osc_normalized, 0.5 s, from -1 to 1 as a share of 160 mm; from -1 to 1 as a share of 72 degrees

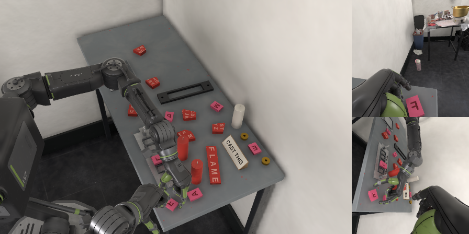R 510 -174 217, 50 5 -87, 14 98 14, 72, tips 15 -12 123, 16 105 124, 6 44 75, -10 40 66, -21 39 60. L 537 -53 46, -26 -38 -89, -83 56 0, 39, tips 15 -10 124, 15 -84 125, 6 -43 74, -10 -40 66, -21 -39 59. Base. Camera 551 -611 1116, 0 65 -76, 100 0 0

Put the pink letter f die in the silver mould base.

[0.000, 0.000, 0.000, 0.000, 0.000, 0.000, -0.50, 0.000, 0.000, 0.000, 0.000, 0.000, 0.000, 0.000, 0.000, 0.000, 0.000, 0.000, 0.000, 0.000, 0.000, 0.000, 0.001, 0.007, -0.153, 0.001, 0.001, -0.013, 0.18, 0.000, 0.000, 0.000, 0.000, 0.000, 0.000, 0.000, 0.000, 0.000, 0.000, 0.000, 0.000, 0.000, 0.000, 0.000, 0.000, 0.000, 0.000]
